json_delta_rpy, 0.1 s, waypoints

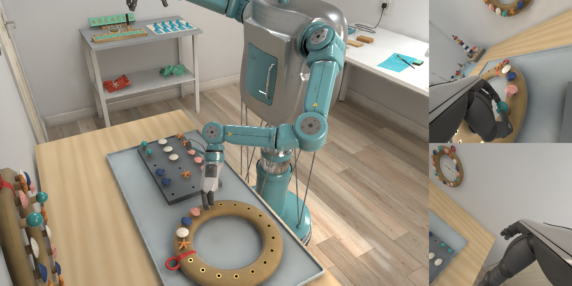R 488 -171 535, 0 0 -100, 100 0 0, 96, tips 15 -12 123, 21 106 124, 4 106 125. L 513 335 52, 2 2 -100, -50 -87 -2, 12, tips 17 -28 106, 18 -65 107, 6 -45 63. Base. Camera 838 1033 820, -37 -73 -57, -89 45 0

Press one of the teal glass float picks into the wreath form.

{"right": {"position": {"x": 0.8, "y": 0.9, "z": -0.2}, "rotation": {"roll": 0.2, "pitch": 0.1, "yaw": 0.1}}, "left": {"position": {"x": 0.0, "y": 0.0, "z": -0.1}, "rotation": {"roll": -0.1, "pitch": 0.9, "yaw": 0.0}, "grip": 0.15, "thumb": {"thumb_x": 0.0, "thumb_y": 2.5, "thumb_z": 0.1}, "index": {"index_x": 0.0, "index_y": -1.0, "index_z": 0.0}, "middle": {"middle_x": 0.0, "middle_y": 0.4, "middle_z": 1.2}}, "base": {"forward": 0.8, "left": 0.7, "turn_left": 0.0}}
